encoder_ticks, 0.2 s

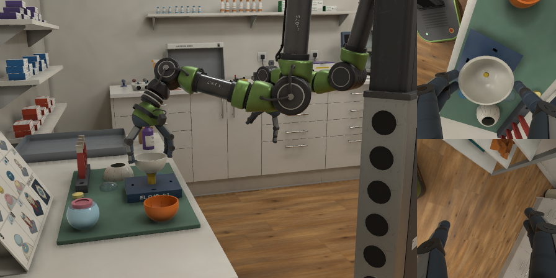R joints 0 7 88 0 -110 0, 538 -222 59, 42 0 -91, 91 0 42, 126, tips 0 -75 146, 12 74 147, -12 74 147. L joints 32 -4 110 -29 -77 -134, 395 473 125, 0 0 -100, 21 98 0, 95, tips 0 57 145, 12 -55 147, -12 -56 146. Torso joints 789. Base. Camera -559 1181 448, 69 -68 -23, -71 -71 -2
2050,2125,3046,2049,801,2046,126,0,-75,146,12,74,147,-12,74,147,2407,1997,3298,1724,1176,523,95,0,57,145,12,-55,147,-12,-56,146,789,0,0,2048

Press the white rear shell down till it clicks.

2050,2125,3046,2049,801,2046,126,0,-75,146,12,74,147,-12,74,147,2406,1999,3318,1726,1160,515,73,0,45,145,12,-43,147,-12,-43,146,789,0,0,2048
